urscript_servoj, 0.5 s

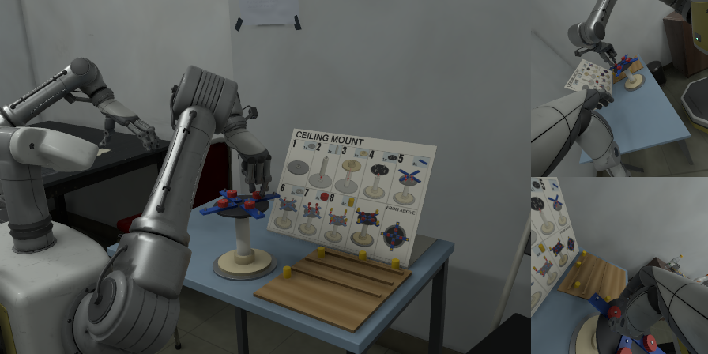R joints 139 16 -118 71 140 -106 157, 592 14 190, 0 0 -100, -19 -98 0, 12, tips 15 30 134, 17 69 135, 7 49 67, -11 46 61. L joints 81 99 -47 95 136 -91 -39, 509 448 235, 0 0 -100, -36 93 0, 104, tips 6 35 118, 25 -136 118, 7 -137 118, -12 -138 114. Torso joints 474. Base. Camera -252 -830 611, 68 66 -31, 68 -73 -5
servoj([2.4271, 0.2738, -2.0522, 1.2359, 2.4502, -1.8587, 2.7446]) # right
rq_move(226) # right
set_thumb([0.015, 0.030, 0.134]) # right
set_index([0.017, 0.069, 0.135]) # right
set_middle([0.007, 0.049, 0.067]) # right
set_ring([-0.011, 0.046, 0.061]) # right
servoj([1.4096, 1.7234, -0.8159, 1.6565, 2.3791, -1.5821, -0.6789]) # left
rq_move(0) # left
set_thumb([0.006, 0.035, 0.118]) # left
set_index([0.025, -0.136, 0.118]) # left
set_middle([0.007, -0.137, 0.118]) # left
set_ring([-0.012, -0.138, 0.114]) # left
set_torso([0.474])
set_base([0.000, 0.000, 0.0000])

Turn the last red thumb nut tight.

servoj([2.4880, 0.5121, -1.9595, 1.7345, 1.9995, -1.4549, 2.2543]) # right
rq_move(215) # right
set_thumb([0.015, 0.028, 0.134]) # right
set_index([0.017, 0.073, 0.135]) # right
set_middle([0.007, 0.047, 0.074]) # right
set_ring([-0.011, 0.044, 0.067]) # right
servoj([1.4084, 1.7218, -0.8168, 1.6565, 2.3781, -1.5807, -0.6791]) # left
set_thumb([0.006, 0.035, 0.117]) # left
set_base([0.000, 0.000, -0.0002])
